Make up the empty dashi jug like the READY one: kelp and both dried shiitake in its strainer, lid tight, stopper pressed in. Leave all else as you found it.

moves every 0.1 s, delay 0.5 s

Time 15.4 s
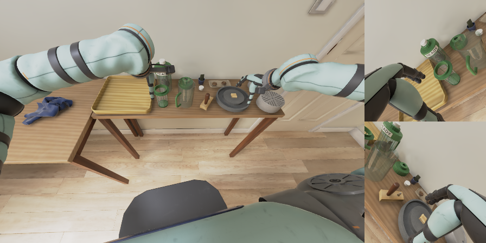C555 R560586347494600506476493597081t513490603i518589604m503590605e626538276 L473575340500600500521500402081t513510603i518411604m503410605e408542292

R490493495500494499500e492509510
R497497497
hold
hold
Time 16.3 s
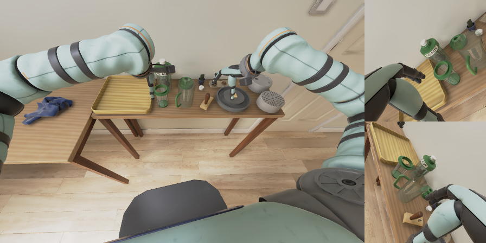C555 R540578342500600500446500584081t513490603i518589604m503590605e617554293 L473575340500600500521500402081t513510603i518411604m503410605e408542292

R499498498
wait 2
B502500499
B510499497
B522497493
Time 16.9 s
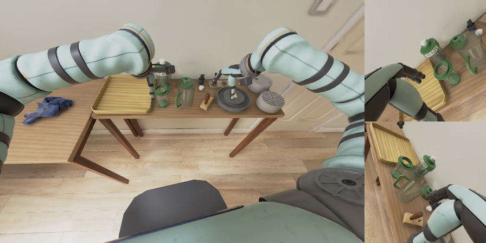C555 R540577341500600500447500585081t513490603i518589604m503590605e617554293 L473575340500600500521500402081t513510603i518411604m503410605e408542292

B535495488
B545494485
B551493483
B555493482
B555493482
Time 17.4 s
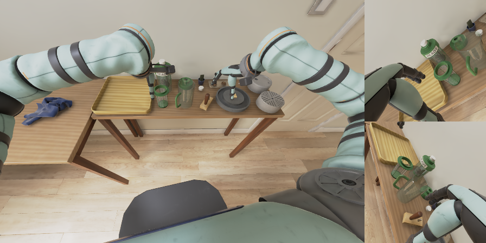C555 R540577342500600500447500585081t513490603i518589604m503590605e617554297 L473575341500600501521501402081t513510603i518411604m503410605e408543296

B551493483
B545494485
B536495488
B524497492
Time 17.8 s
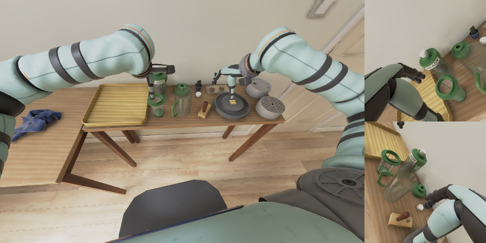C555 R540578342500600499447500585081t513490603i518589604m503590605e617554295 L473576341500600500521500402081t513510603i518411604m503410605e408542295

B511499496
hold
hold
hold
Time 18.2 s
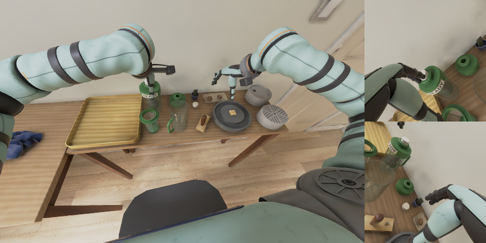C555 R540578341500600499447500584081t513490603i518589604m503590605e618554292 L473575340500600500521500402081t513510603i518411604m503410605e408542292

R499500502
hold
hold
hold
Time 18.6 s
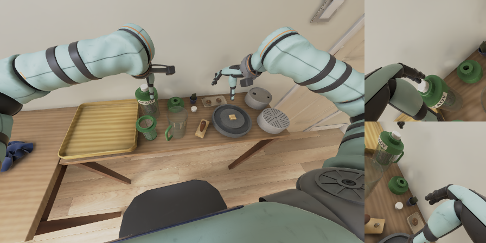C555 R540577340500600500447500584081t513490603i518589604m503590605e618553292 L473575339500600500521500402081t513510603i518411604m503410605e408541291

hold
hold
hold
Rm500497500
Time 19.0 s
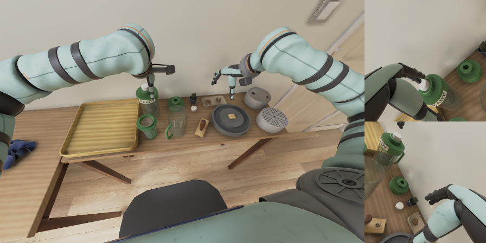C555 R540578342500600499447500585081t513490603i518589604m503590605e617554293 L473575341500600500521500402081t513510603i518411604m503410605e408542292

Ri498500500m500480498
Ri496500500m500457483
Ri496500500m502453463
Ri497500500m502470463
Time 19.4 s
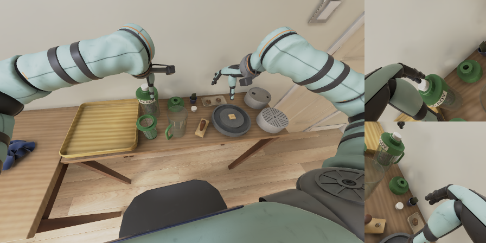C555 R540577341500600500447500585081t513490603i518589604m503590605e617554293 L473575340500600500521500402081t513510603i518411604m503410605e408542292

Rm502488476
hold
Rm500499495
Lt500499500i500501500m500502500
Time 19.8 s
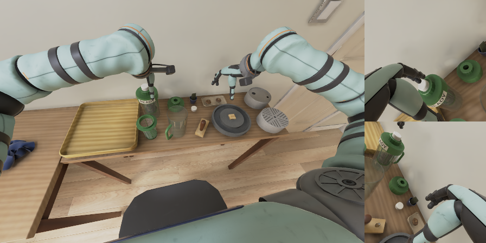C555 R540577341500600500447500585071t513490603i515589604m503557597e617554293 L473575340500600500521500402081t513510603i518411604m503410605e408542292

L496498494t500497501i500502501m500501500
L492497489t500485504i500509503m500506501
L487508483t500498501i500502501m500503500
L483524477
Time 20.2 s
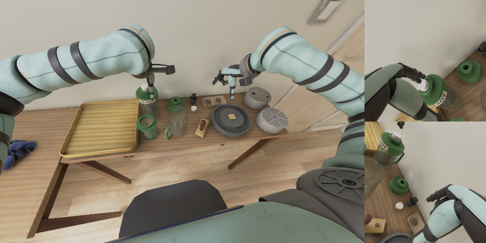C555 R540577341500600500447500585060t513490603i513589604m505536565e617554293 L473575340500600500521500402081t513510603i518411604m503410605e408542292

L482537476500499500500
L484542479
L489541485e489532490
L494536491
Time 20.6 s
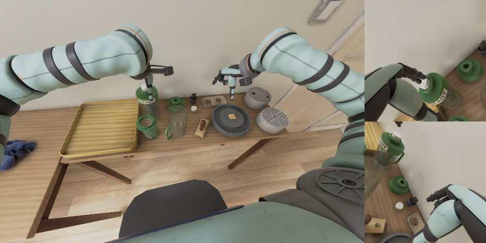C555 R540577341500600500447500585061t513489603i513589604m505537562e617554293 L471575337500600500521500402076t513503605i518416606m503414606e404542290

L498522495
L500507497
hold
hold
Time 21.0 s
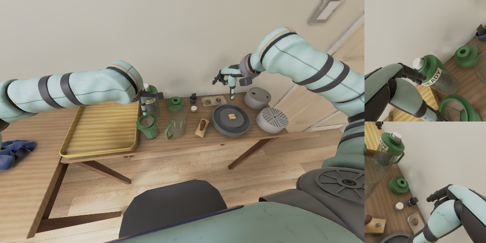C555 R540577341500600500447500585061t513489603i513589604m505537562e617554293 L464592329500600501522501402080t513507604i518414605m503415605e397554285

L499498499
hold
L499498499
L499497498
